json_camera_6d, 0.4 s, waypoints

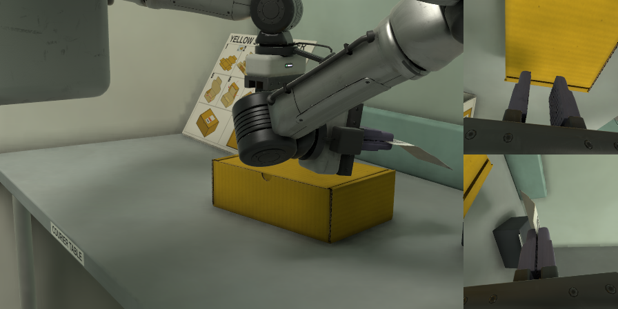R 196 -21 908, 90 6 43, 14 -98 -16, 0. L 72 -62 1118, 0 97 22, -72 16 -68, 26. Base. Camera 336, 0 -97 -23
{"right": {"position": [0.196, -0.021, 0.908], "rotation": [-0.413, -0.209, 0.887, 0.140, -0.976, -0.165], "gripper": 0.000}, "left": {"position": [0.072, -0.062, 1.118], "rotation": [0.696, 0.161, -0.700, -0.718, 0.155, -0.679], "gripper": 0.026}, "base": [0.000, 0.000, 0.000]}

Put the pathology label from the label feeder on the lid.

{"right": {"position": [0.087, -0.039, 0.998], "rotation": [-0.692, -0.168, 0.702, 0.130, -0.986, -0.108], "gripper": 0.000}, "left": {"position": [0.072, -0.062, 1.118], "rotation": [0.696, 0.161, -0.700, -0.718, 0.155, -0.679], "gripper": 0.026}, "base": [0.000, 0.000, 0.000]}
